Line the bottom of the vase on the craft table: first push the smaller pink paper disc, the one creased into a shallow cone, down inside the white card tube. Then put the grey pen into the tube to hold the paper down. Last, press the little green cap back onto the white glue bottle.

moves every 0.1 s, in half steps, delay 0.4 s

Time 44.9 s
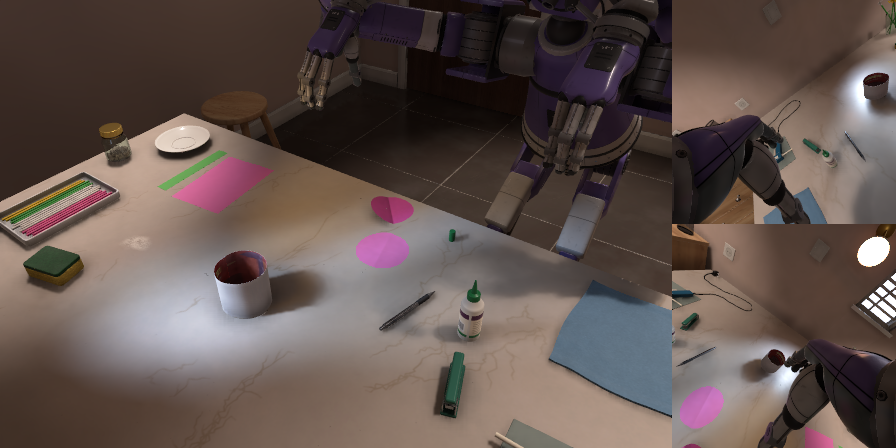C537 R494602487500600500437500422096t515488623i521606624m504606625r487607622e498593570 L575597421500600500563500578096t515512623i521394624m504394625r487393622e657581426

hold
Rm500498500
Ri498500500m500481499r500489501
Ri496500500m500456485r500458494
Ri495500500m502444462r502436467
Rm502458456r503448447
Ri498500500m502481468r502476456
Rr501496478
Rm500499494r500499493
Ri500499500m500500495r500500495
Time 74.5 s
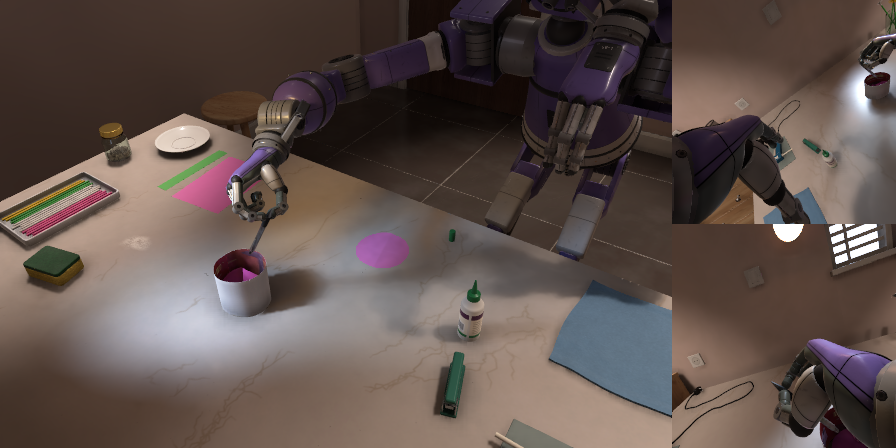C537 R463629428532554422414483452000t518536606i519554608m506544566r489542559e499620544 L575597421500600500563500578096t515512623i521394624m504394625r487393622e657581426

hold
hold
R500524500
R500548500e502514501
R500564500
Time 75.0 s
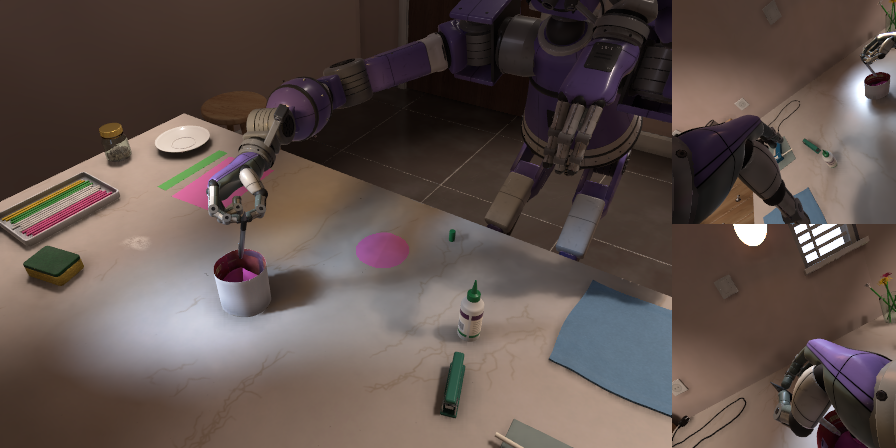C537 R455630427529545416408490463000t517535607i519554608m506544566r489542559e500621541 L575597421500600500563500578096t515512623i521394624m504394625r487393622e657581426

R498562499
R500558500
R500546500
R500536500
R501530498
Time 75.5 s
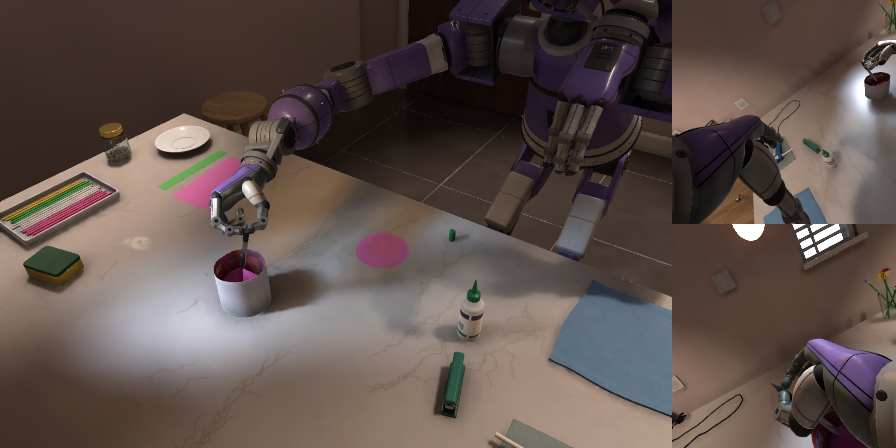C537 R455638427529545416408489463000t517535607i519554608m506544566r489542559e501624542 L575597421500600500563500578096t515512623i521394624m504394625r487393622e657581426

R500526500500502500500
R499524502
R500516500
hold
hold
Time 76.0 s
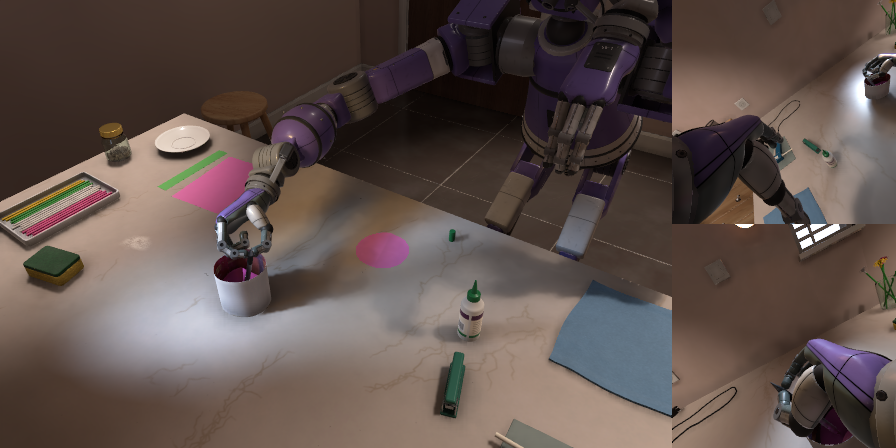C537 R455649427529545416408489463000t517535607i519554608m506544566r489542559e502630540 L575597421500600500563500578096t515512623i521394624m504394625r487393622e657581426

hold
Rt500502499i500498499
Rt500501500i500499500
Rt500499500i500501500
Rt500498500
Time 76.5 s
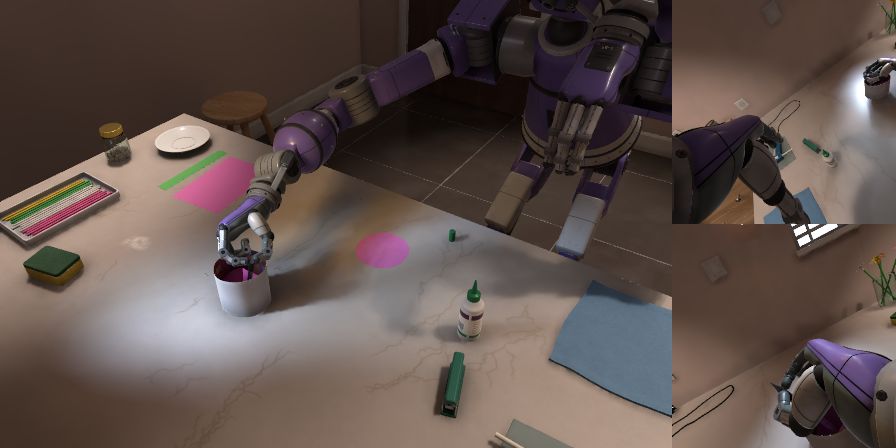C537 R454652427528545415408489464000t517535607i519554608m506544566r489542559e503631540 L575597421500600500563500578096t515512623i521394624m504394625r487393622e657581426

Rt500497500i500502500
Rt500493501i499509500m500500502r500499503
Rt500492500i499512500m500499505r500499505
Rt500495500i499510500m500500506r500499505
Rt500499499i499505500m500500505r500500504
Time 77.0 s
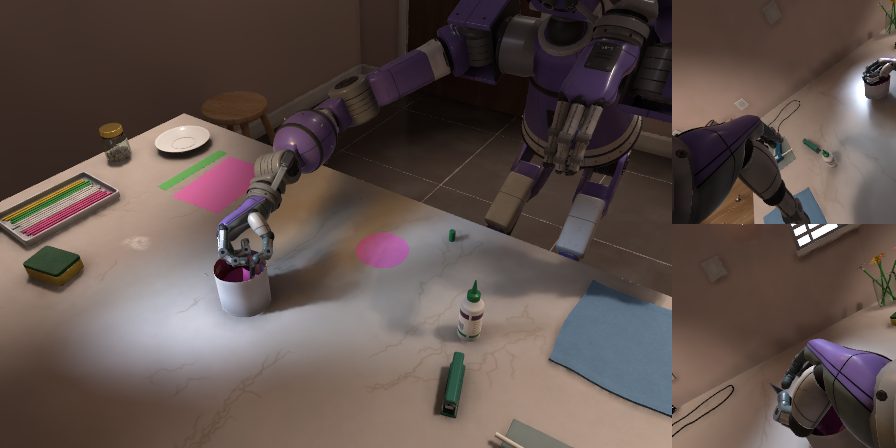C537 R455652427528545415408489463000t517534607i519555608m506544566r489542559e503631540 L575597421500600500563500578096t515512623i521394624m504394625r487393622e657581426

hold
R499498502m500500502
R497490512
R493480521
R491474527r501500501
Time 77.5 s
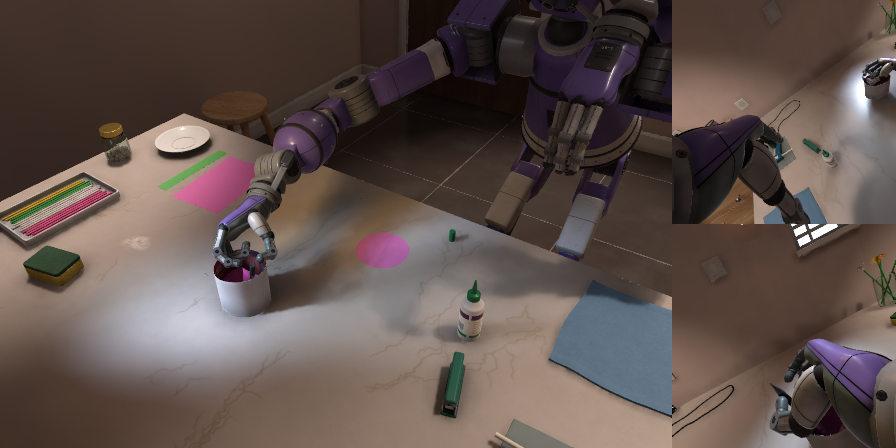C537 R454652427528545415408489463013t517527607i518567608m506544573r490540565e503631540 L575597421500600500563500578096t515512623i521394624m504394625r487393622e657581426

R492468525
R492460525
R493448523
R493446521
R494450519
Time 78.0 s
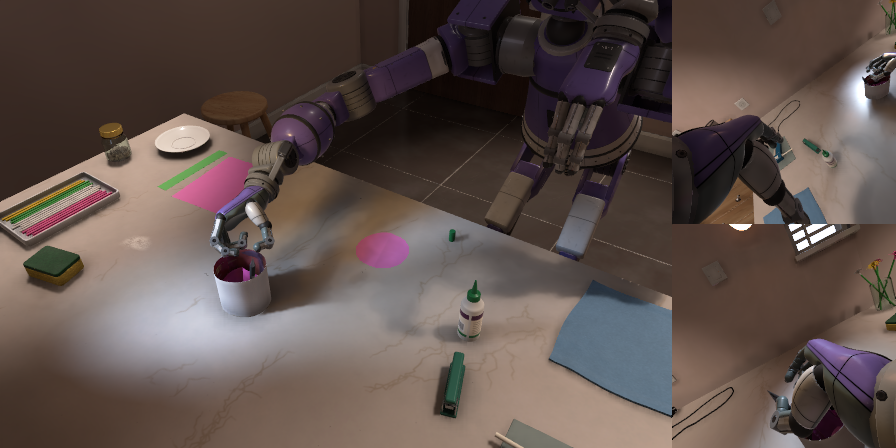C537 R453649431528545415407489464012t517528606i517567608m506544574r490541566e502630544 L575597421500600500563500578096t515512623i521394624m504394625r487393622e657581426

R497472512
R498488504
hold
hold
hold
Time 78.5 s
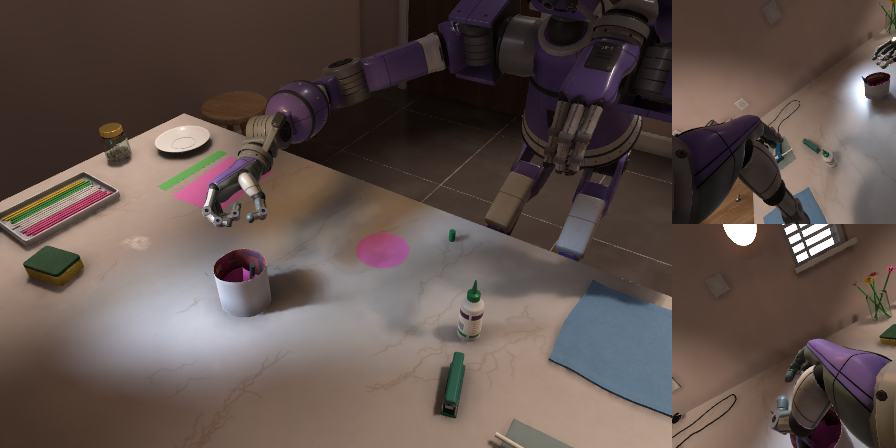C537 R451636437528545415407489464012t517528606i517567608m506544574r490541566e499625550 L575597421500600500563500578096t515512623i521394624m504394625r487393622e657581426

Lr500502500
Li501500500m501500500r500520501
Li502500500r501552487
Li502500500m502500500r502563458
Lr502543447
Lr502515460
Li501500500r501502485
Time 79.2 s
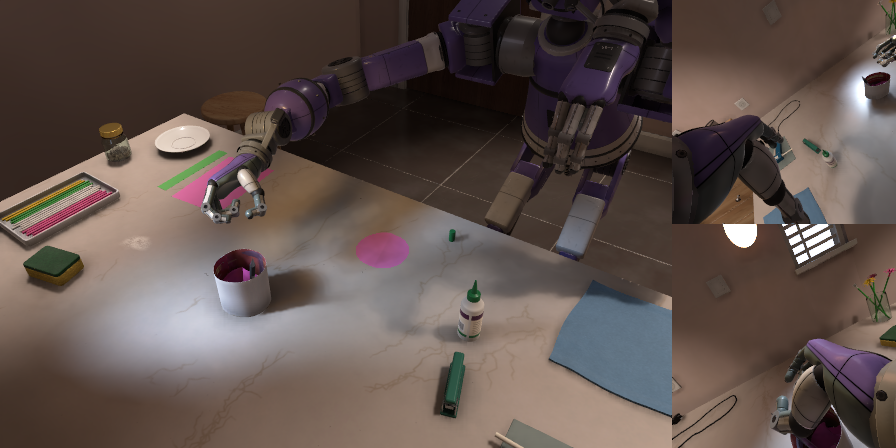C537 R451636437528545415408489464012t517528606i517567608m506544574r490541566e499624550 L575597421500600500563500578096t515512623i522395624m504394625r488405623e657581426

Lr500500494
R500498504 L498504504t500497501i500506501m500503500r500500497
R506490528 L491520516t500492501i500511501m500508500
R513480557 L484542534t500488501i500514501m500512500
R517470583 L474562552t500489500i500512500m500512500
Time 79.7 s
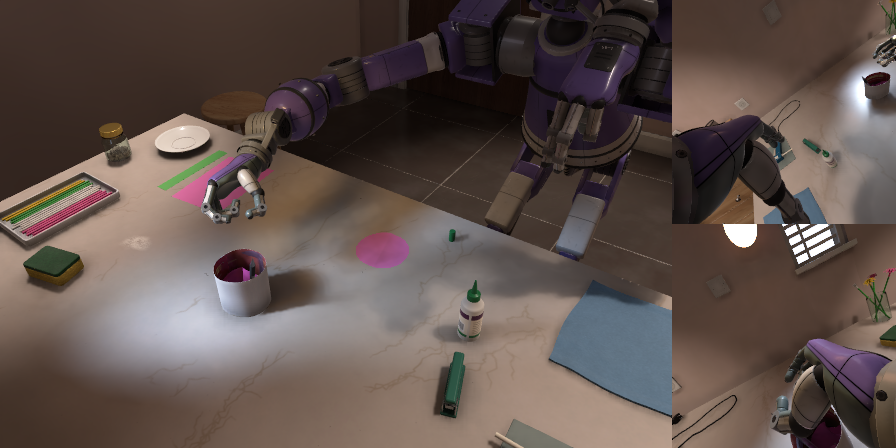C537 R451636437528545415408489463012t517528606i517567608m506544574r490541566e499624550 L575597421500600500563500578096t515512623i524395624m506394625r490460569e657581426

R522464598 L470574561t500489500i500511500m500512500
R523462605 L467584564t500488500i500511500m500512500
R524460608500498500500 L466584566t500486500i500512500m500512500e458514496
R527462602 L469582565t500488500i500511500m500512500
R525464597 L469580563t500489500i500512500m500512500
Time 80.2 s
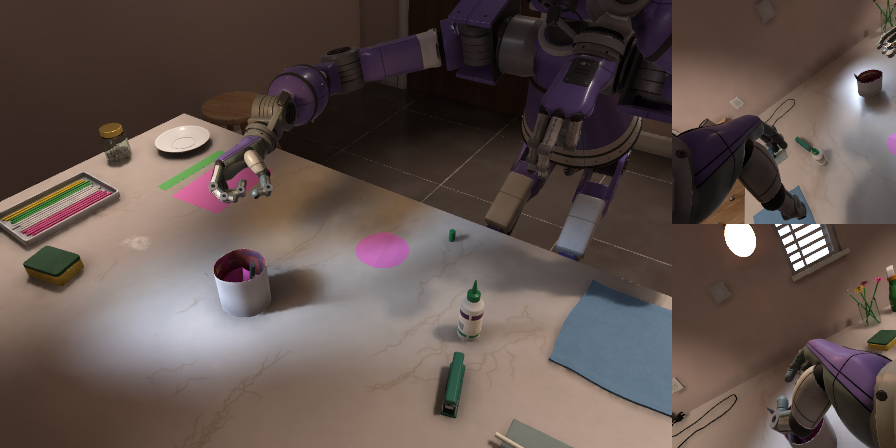C537 R454631449528545415407489464012t517528606i517567608m506544574r490541566e498622562 L571606429500600500563500578075t515499624i524411626m506407625r490460566e654583425

R521470580 L469584565t500490500i500506500m500512500
R514480556 L467584564t500492500i500505500m500505500
R507488531 L467586564t500497500m500504500
L467584562t500497500e428534511
L470586561t500497499i500503499m500504499r500500499e428534516
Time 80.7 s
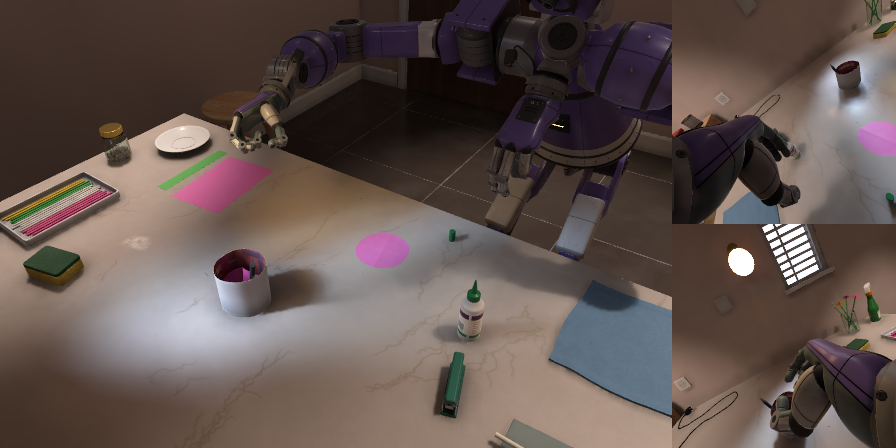C537 R460622475528545415407489464012t517528606i517567608m506544574r490541566e502614589 L563627446500600500563500578040t515482624i524429626m506426625r490460566e643588424

L470586561t500499500i500500499m500501500
L472584556i500499500
L474580552
L481568540r500500501
L487548525t500499500i500501500e472526514
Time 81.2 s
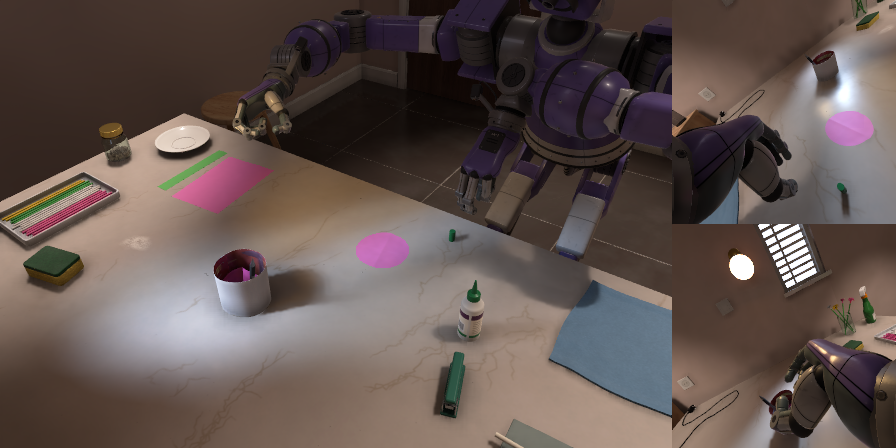C537 R461620480528545415408489463012t517528606i517567608m506544574r490541566e505611596 L554649462500600500563500578027t515474624i524433625m506433625r490460566e624597426

L495528513i500501500
hold
R500500500 L500500500
hold
hold
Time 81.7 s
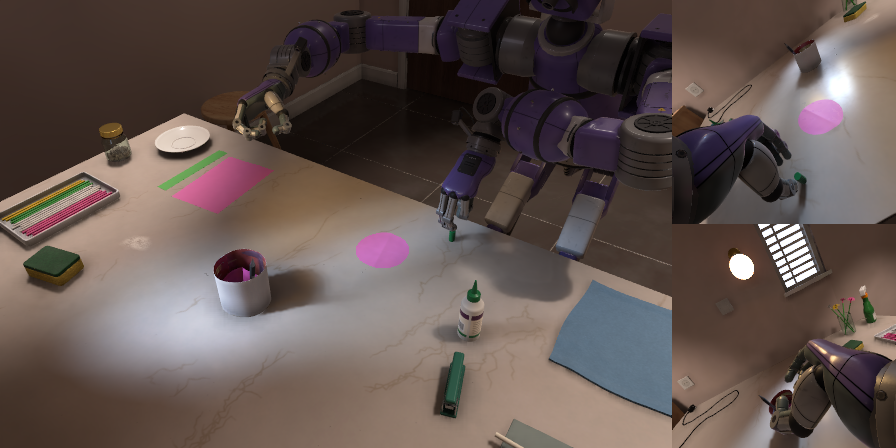C537 R461620480528545415408489463012t517528606i517567608m506544574r490541566e505611596 L549666472500600500563500578028t515475624i524432625m506432625r490460566e611608431

hold
L500512500
L500524500
L500530500
L500526500
L500524500
L500522500
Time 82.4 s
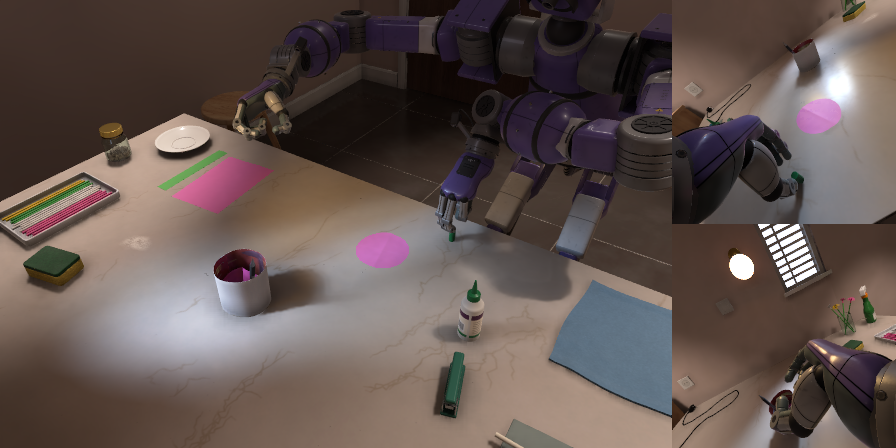C537 R461620480528545415408489463012t517528606i517567608m506544574r490541566e505611596 L549667472500600500563500578027t515474624i524432625m506432625r490460566e610609432

L500514500
hold
hold
Lt500497500i500503500m500503500
Lt500495500i500505500m500505500
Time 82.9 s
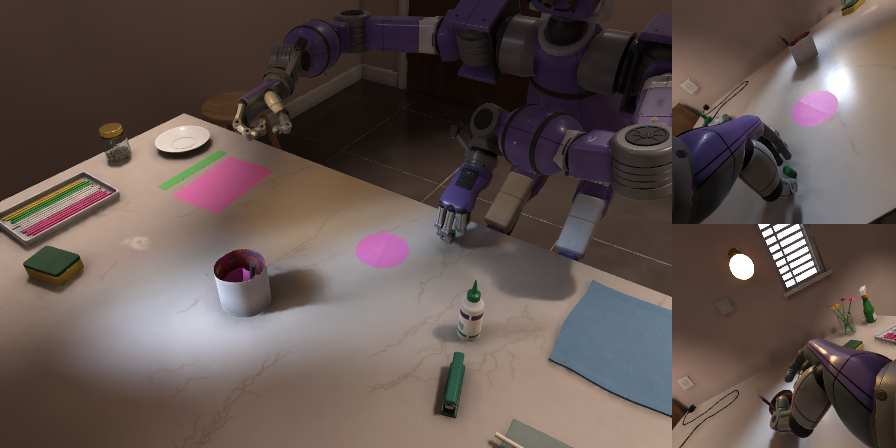C537 R461620480528545415408489463012t517528606i517567608m506544574r490541566e505611596 L549674472500600500563500578027t515474624i524432625m506432625r490460566e610613432

Li500505500m500505500
Lt500496500i500505500m500505500
Lt500496500i500505500m500505500
Lt500496500i500505500m500505500
Lt500496500i500505500m500505500
Lt500496500i500505500m500505500
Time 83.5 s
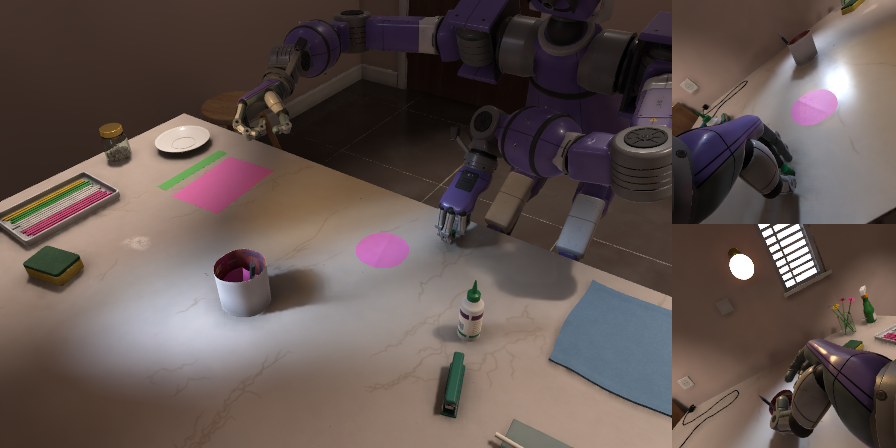C537 R461620480528545415408489463012t517528606i517567608m506544574r490541566e505611596 L549674472500600500563500578018t515470624i524437625m506437625r490460566e610614432

Lt500496500i500506500m500505500
Lt499500500m500506500
Lt500496499i499502499m500502499r500500499
Lt500492497i499502498m500502498r500500497
Lt501491497
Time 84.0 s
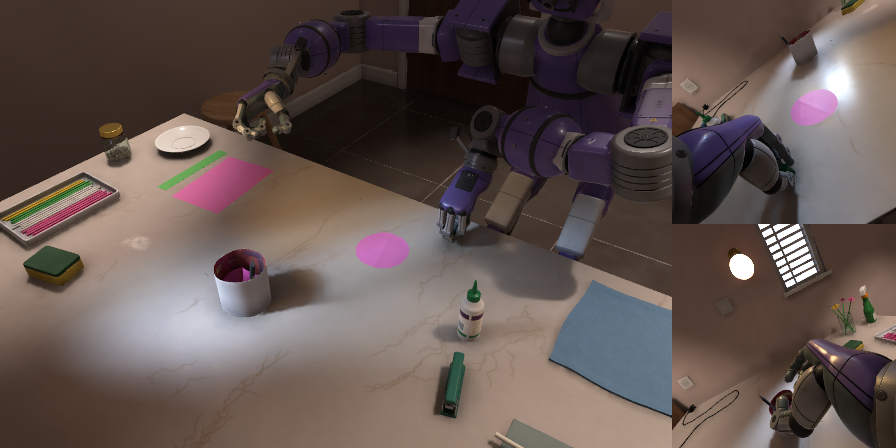C537 R461620480528545415408489463012t517528606i517567608m506544574r490541566e505611596 L549674472500600500563500578007t515465625i524444626m506444626r490460566e610613432

Lt501490497i499504499m500504498r500500497
Lt501492498i499505499r500500497
Lr500500497
hold
L500498500t500492498r500499498
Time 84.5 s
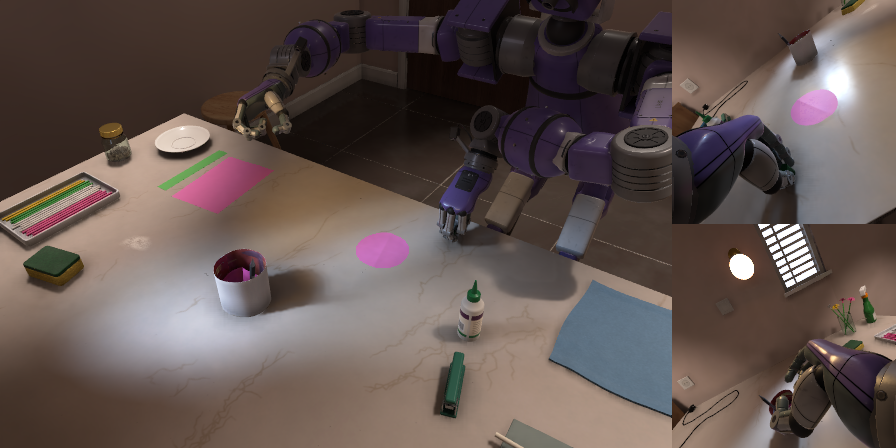C537 R461620480528545415408489463012t517528606i517567608m506544574r490541566e505611596 L549674472500600500563500578004t515464624i524444625m506445626r490460564e610613432

L500488500
L499474497e501480498
L498460488r500499498e510468491
L499450476
L498438454
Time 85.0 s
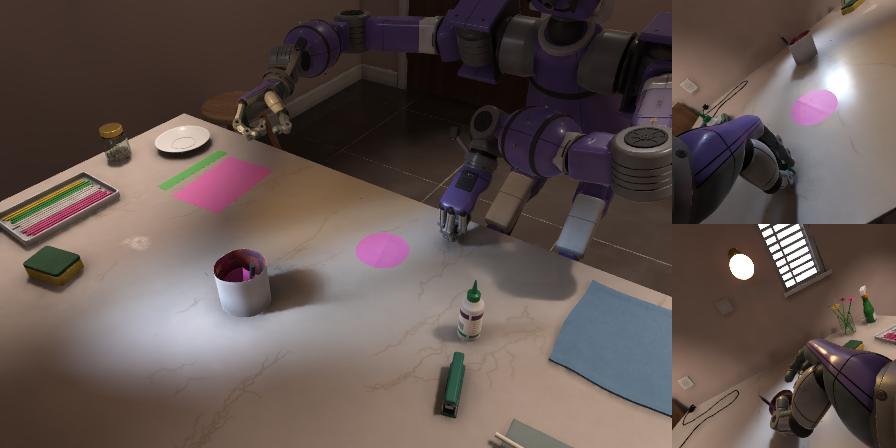C537 R461620480528545415408489463012t517528606i517567608m506544574r490541566e505611596 L549674472500600500563500578004t515464624i524445626m506445626r490459560e610613432

L495436433
L495438418
L494442411e559462479
L495446409
L493452408
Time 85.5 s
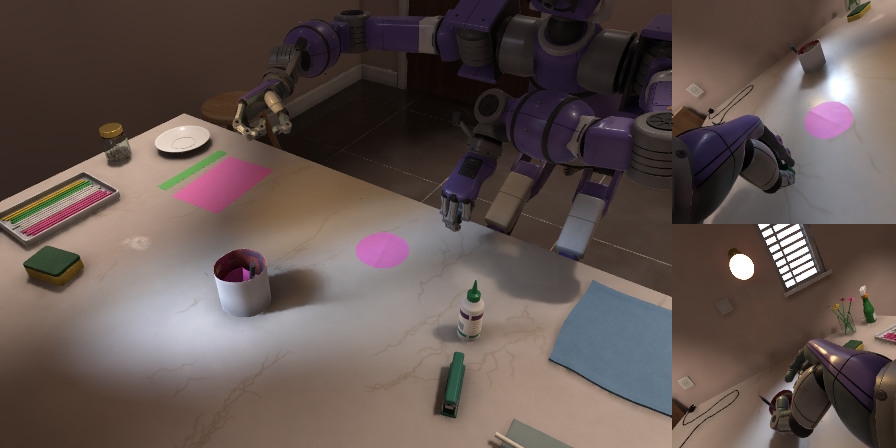C537 R461620480528545415408489463012t517528606i517567608m506544574r490541566e505611596 L549662466500600500563500578004t515464625i524445626m506445626r490458558e614606430

L494456404
L493458402
L495462403
L493466402e523488497
L494472404e520488498
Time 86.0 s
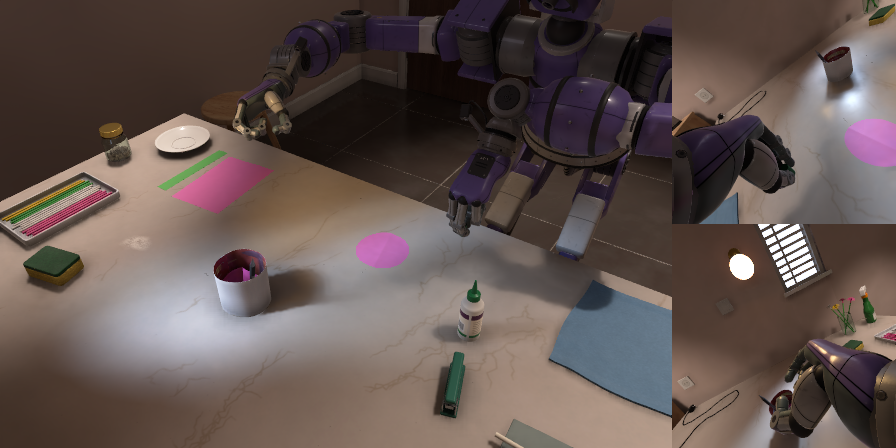C537 R461620480528545415408489463012t517528606i517567608m506544574r490541566e505611596 L547648443500600500563500578004t515464625i524445626m506445626r490458558e628599425

L494478411
L495492429
L497506449
L499510476
hold
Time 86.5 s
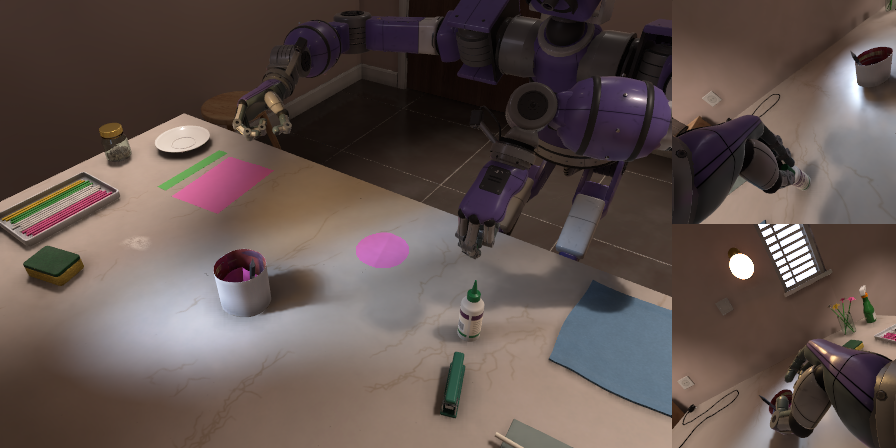C537 R461620480528545415408489463012t517528606i517567608m506544574r490541566e505612596 L546639418500600500563500578004t515464625i524445626m506445626r490458558e636596423

hold
hold
hold
hold
hold
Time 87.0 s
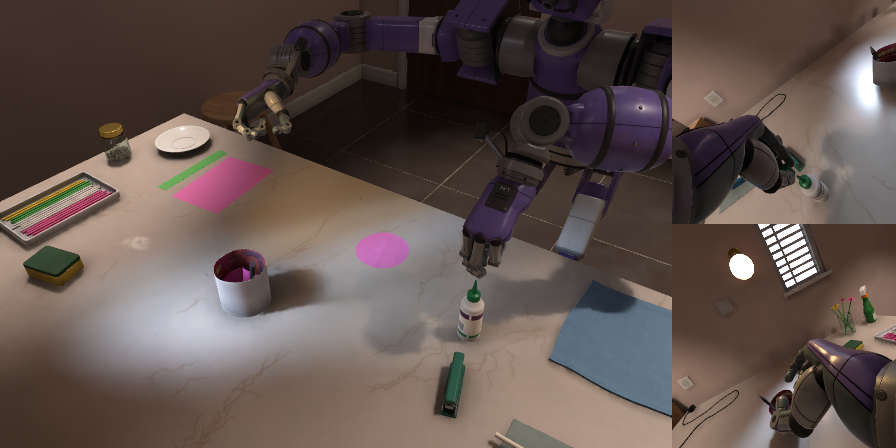C537 R461620480528545415408489463012t517528606i517567608m506544574r490541566e505611596 L545640409500600500563500578004t515464625i524445626m506445626r490458558e637597423

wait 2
Lt502492498
hold
L500504500
L497508501
L499512502
L499512502
L500512500
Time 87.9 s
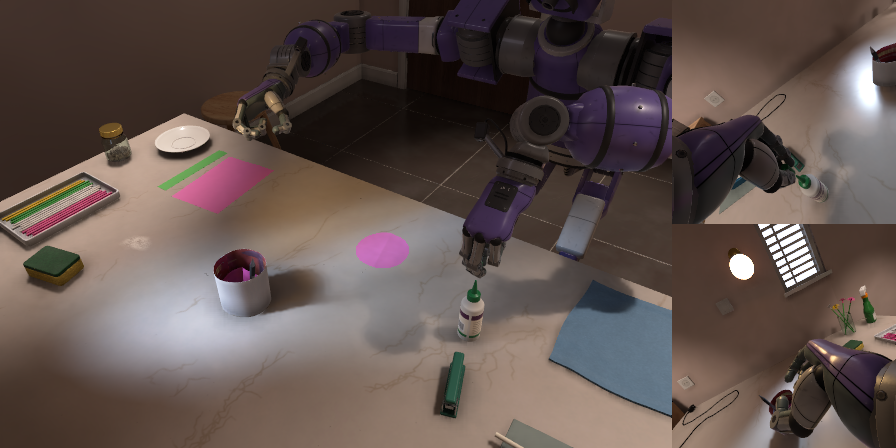C537 R461620480528545415408489463012t517528606i517567608m506544574r490541566e505611596 L545640409500600500563500578004t516464625i524445626m506446625r490458558e637597423

L500512500
L500512500
L500512500t500492498m500503499
L500512500
L500512500
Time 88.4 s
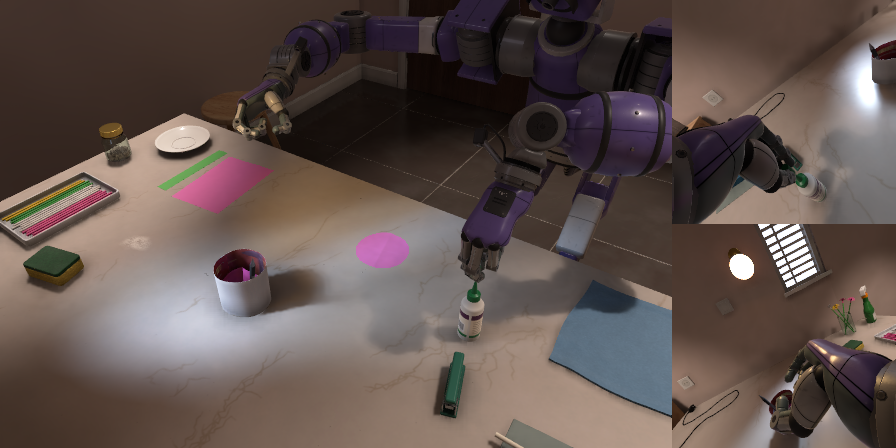C537 R461620480528545415408489463012t517528606i517567608m506544574r490541566e505611596 L545643409500600500563500578004t516464625i524445626m506446625r490458558e636598423

L500512500
L501512498
L500512500
L500512500
hold
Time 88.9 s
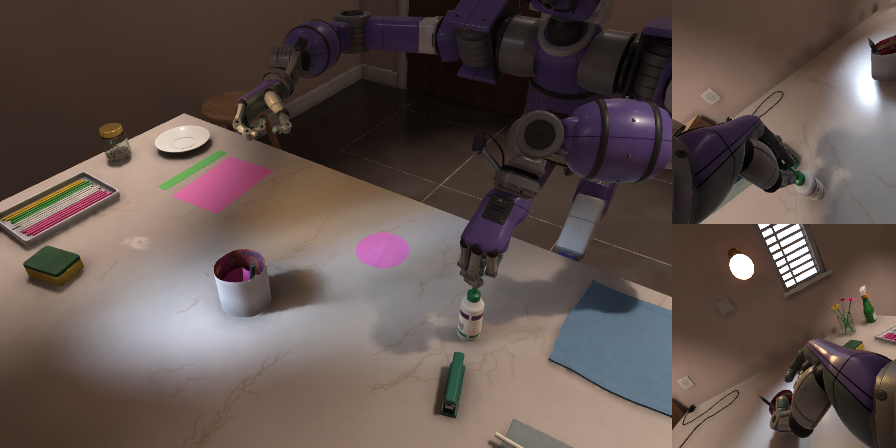C537 R461620480528545415408489463012t517528606i517567608m506544574r490541566e505611596 L545646409500600500563500578004t516464625i524445626m506445626r490458558e636600423

hold
hold
Lt500495499i499503499m500502499
Lt500499500i500501500m500501500
Lt500501500i500499500m500499500
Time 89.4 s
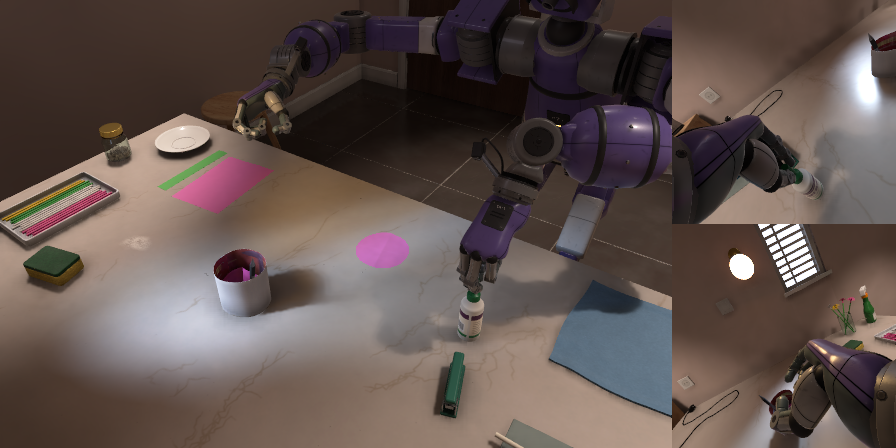C537 R461620480528545415408489463012t517528606i517567608m506544574r490541566e505611596 L545648409500600500563500578004t516464625i524445626m506445626r490458558e637601423

Lt500501500i500498500m500498500
Lt500502500i500497500m500497500
Lt500503500i500497500m500497500
Lt500507499i500492499m500491499r500501503
Lt500508499i500490499m500490499r500501505
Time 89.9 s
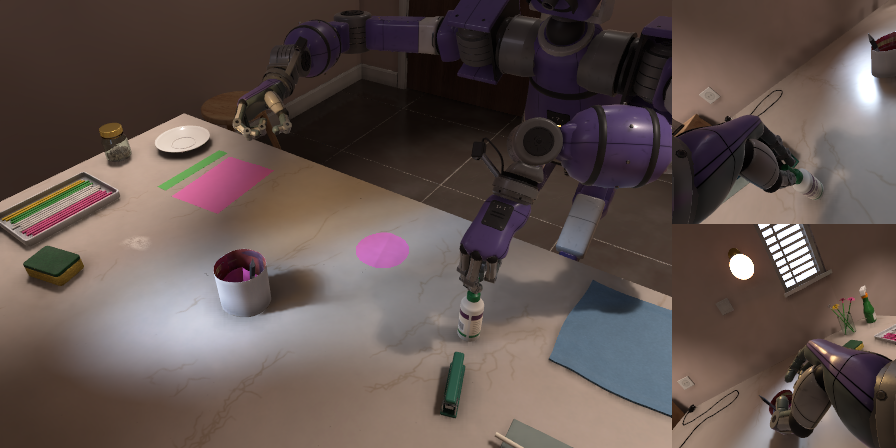C537 R461620480528545415408489463012t517528606i517567608m506544574r490541566e505611596 L545648409500600500563500578007t516466625i524444626m506444626r490458558e637601423

Lt499505500i500492500r500501506
Lt499502500r500501505
hold
Lr500500502
L500492500
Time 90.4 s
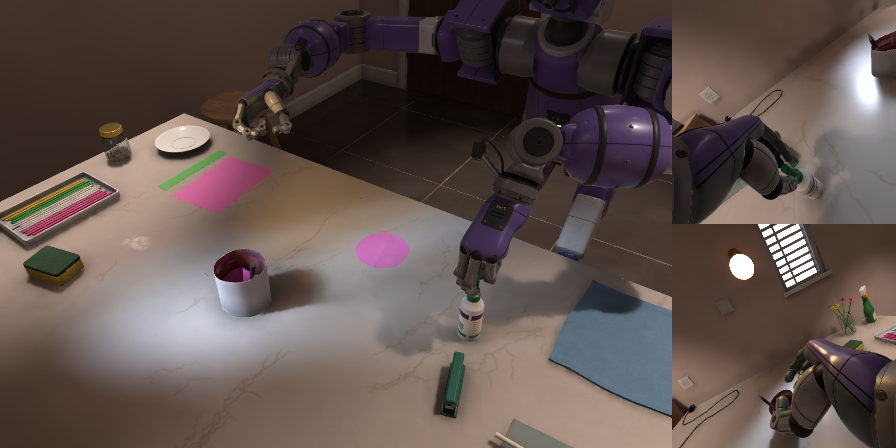C537 R461620480528545415408489463012t517528606i517567608m506544574r490541566e505611596 L545648409500600500563500578023t516473624i524435625m506434625r490459561e637601423

L500472500e499482502
L500454500e497474503
L500450500e498470504
L500462500e501480503
L500478500
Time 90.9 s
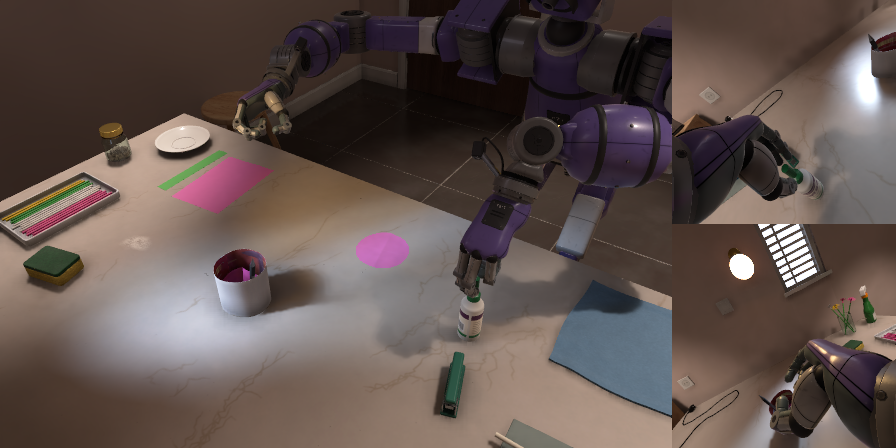C537 R461620480528545415408489463012t517528606i517567608m506544574r490541566e505611596 L545647409500600500563500578027t515474625i524432626m507432625r490460566e637601423

hold
hold
hold
Lt503499500i500497500
Lt525487498i501483501m500489503r500501505
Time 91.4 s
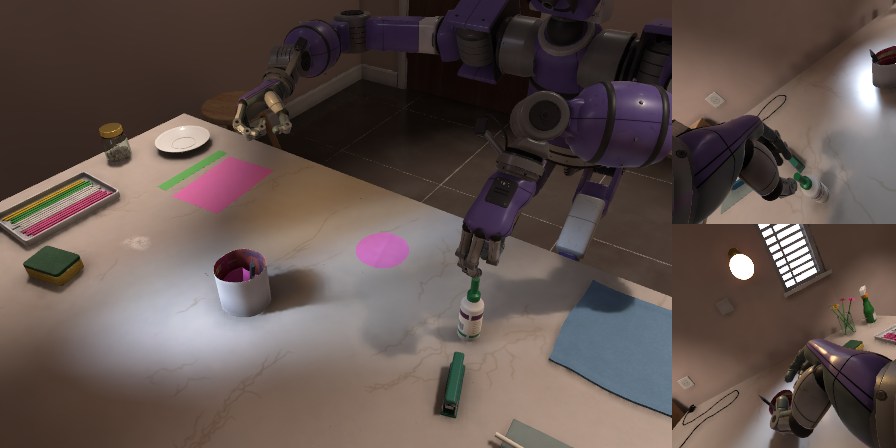C537 R461620480528545415408489463012t517528606i517567608m506544574r490541566e505611596 L545638409500600500563500578027t515474625i524432626m507432625r490460566e636596423

Lt546468486i502452492m500464504r499494530
Lt548450470i502440481m499434491r495456553
Lt525442458i501446472m498435481r494411537
Lt497450461i500471480m498451473r494405504
Lt487470476i500487489r495439482
Lt489487490i500494494m499490490r498479486
Lt494496498r499492492
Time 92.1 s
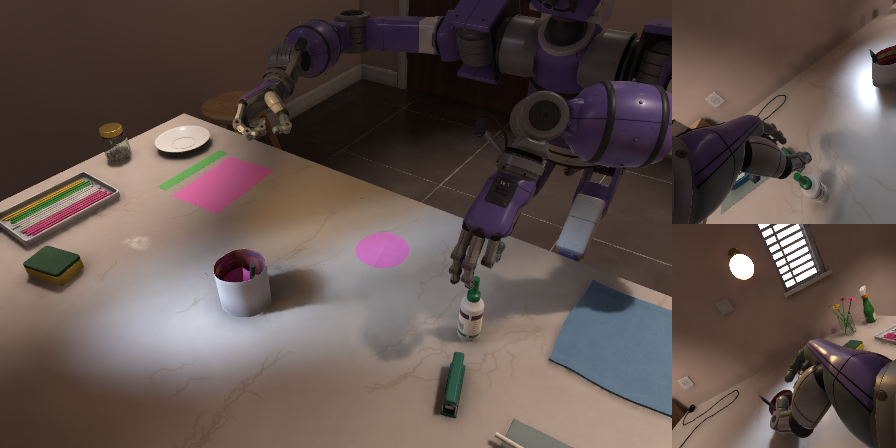C537 R461620480528545415408489463012t517528606i517567608m506544574r490541566e505611596 L545638409500600500563500578039t560447613i526389620m507396629r489454598e636596423

L497504497497500503500r499495494
L492514492488500508500t498499501
L489524491480500516500t499500500
L486532488474500522500
L485536485470500524500t498499499
